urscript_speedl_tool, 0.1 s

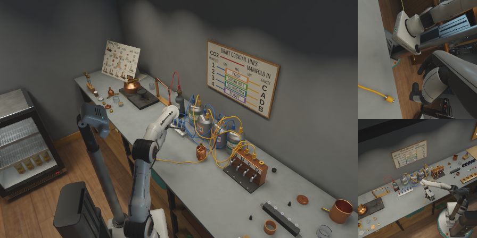R -233 1091 1072, -43 89 14, -30 0 -95, 18, tips 25 38 154, 24 94 156, 8 61 105, -14 57 94, -30 56 84. Base. Camera 2029, -4 61 79, 100 6 0

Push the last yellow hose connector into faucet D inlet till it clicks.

speedl(in_tool([-0.005, -0.002, 0.004, 0.00, 0.00, 0.00]), a=5)
rq_move(221)
set_thumb([0.000, 0.000, 0.000])
set_index([0.000, 0.000, 0.000])
set_middle([0.000, 0.000, 0.000])
set_ring([0.000, 0.000, 0.000])
set_little([0.000, 0.000, 0.000])
set_base([-0.086, 0.180, 0.00])
